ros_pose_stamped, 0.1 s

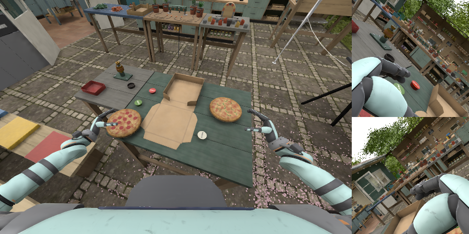R 368 -306 218, 45 89 1, 89 -45 8, 81, tips 13 -10 103, 18 89 104, 3 90 105. L 429 309 149, 45 -89 -4, -89 -45 7, 81, tips 13 10 103, 18 -89 104, 3 -89 105. Base. Camera 86 1 621, 59 0 -81, 0 -100 0
right_pose: {position: {x: 0.3679, y: -0.3059, z: 0.2175}, orientation: {x: -0.583, y: -0.392, z: -0.620, w: 0.351}}
right_gripper: {position: 0.0806}
right_thumb: {thumb_x: 0.0126, thumb_y: -0.0103, thumb_z: 0.1033}
right_index: {index_x: 0.0178, index_y: 0.0890, index_z: 0.1043}
right_middle: {middle_x: 0.0034, middle_y: 0.0896, middle_z: 0.1053}
left_pose: {position: {x: 0.4285, y: 0.3088, z: 0.1494}, orientation: {x: 0.628, y: -0.355, z: 0.577, w: 0.383}}
left_gripper: {position: 0.0806}
left_thumb: {thumb_x: 0.0127, thumb_y: 0.0103, thumb_z: 0.1033}
left_index: {index_x: 0.0178, index_y: -0.0890, index_z: 0.1043}
left_middle: {middle_x: 0.0034, middle_y: -0.0895, middle_z: 0.1053}
base: {forward: 0.0000, left: 0.0000, turn_left: 0.000}

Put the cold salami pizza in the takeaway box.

right_pose: {position: {x: 0.3699, y: -0.2696, z: 0.2233}, orientation: {x: -0.578, y: -0.419, z: -0.612, w: 0.340}}
left_pose: {position: {x: 0.4472, y: 0.3193, z: 0.1697}, orientation: {x: 0.662, y: -0.388, z: 0.556, w: 0.320}}
base: {forward: 0.0001, left: 0.0001, turn_left: 0.000}
